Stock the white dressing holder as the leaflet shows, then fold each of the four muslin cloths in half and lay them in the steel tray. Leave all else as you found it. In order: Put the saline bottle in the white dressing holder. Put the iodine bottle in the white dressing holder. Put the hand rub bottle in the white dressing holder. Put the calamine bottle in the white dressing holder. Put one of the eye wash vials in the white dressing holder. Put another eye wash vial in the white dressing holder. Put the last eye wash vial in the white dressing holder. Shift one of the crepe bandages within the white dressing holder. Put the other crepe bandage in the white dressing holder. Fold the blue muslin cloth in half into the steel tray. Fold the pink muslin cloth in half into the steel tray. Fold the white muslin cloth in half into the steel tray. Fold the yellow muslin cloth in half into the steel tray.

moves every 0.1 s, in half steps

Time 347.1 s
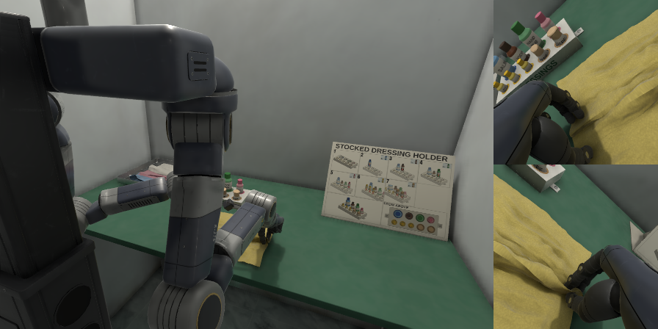C522 R517637424502600506534494594000t515542623i524553626m506558623r490543556l478541551e478595325 L467637441500600501467501406037t515483625i524432626m506431625r490460566l479461560e382606402

Lt500498500i500506500m500504501
Li500507500m500505500
Li500507499m500506499
Li500508499m500506499
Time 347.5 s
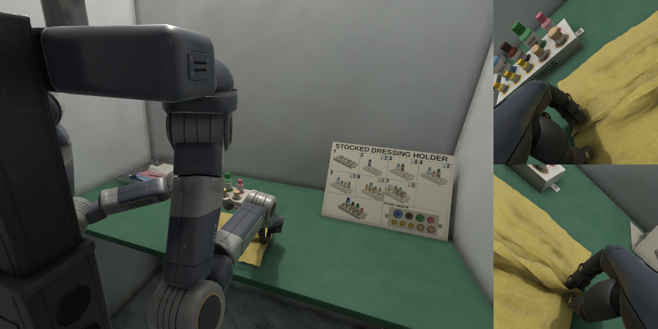C522 R518637424502600506534494594000t515542623i524553626m506558623r490543556l478541551e478595325 L467637442500600501467501406032t515484625i524438626m506436626r490460566l479461560e382606402

Li500508499m500505499
Li500506500m500505500
Li500505500
Li500505500m500504501
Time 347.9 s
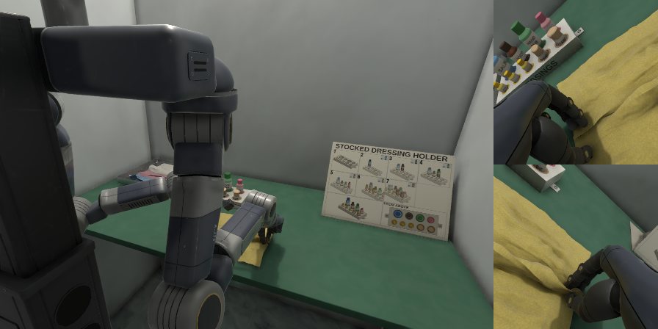C522 R518637424502600506534494594000t515542623i524553626m506558623r490543556l478541551e478595325 L467637441500600501467501406024t515483625i524447626m506442625r490460566l479461560e382606402

Li500506499m500505500
Li499506499m500506500
Lm500504500
Lt501488499m500504498r500500499l500500499
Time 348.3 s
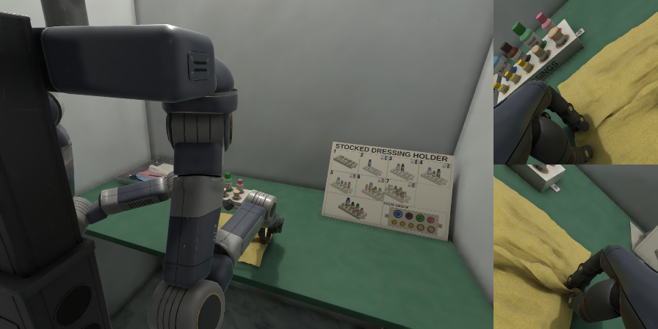C522 R518637424502600506534494594000t515542623i524553626m506558623r490543556l478541551e478595325 L467637442500600501467501406018t515483625i523454624m507445626r490460566l479461560e382606402

Lt501483498i499503499m499506497r500500497l500500498
Lt501481496i499504498m499508496l500500497
Lm499507497r500500497
Lt501488497r500500497l501499497
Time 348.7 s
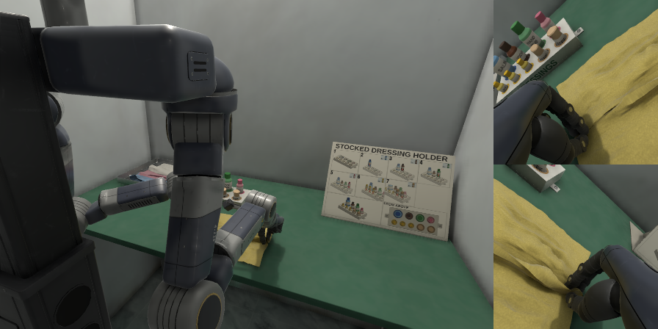C522 R518637424502600506534494594000t515542623i524553626m506558623r490543556l478541551e478595325 L467637441500600501467501406000t515467623i522457623m506452623r491460563l479461557e382606402

Lm500503499
Lr499500497l501499498
L497502499502500499500l500500498
Lt501493498m500503499r500499497l500500498
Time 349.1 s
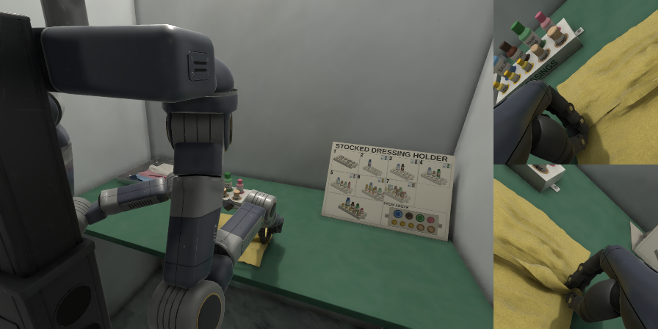C522 R518637424502600506534494594000t515542623i524553626m506558623r490543556l478541551e478595325 L467637441500600502467502406000t515466623i523457623m506453623r490460560l479460554e382606402

Ll500500498
Lr500499498l500499498
L497502499502500499500
Lr499499499l500499499
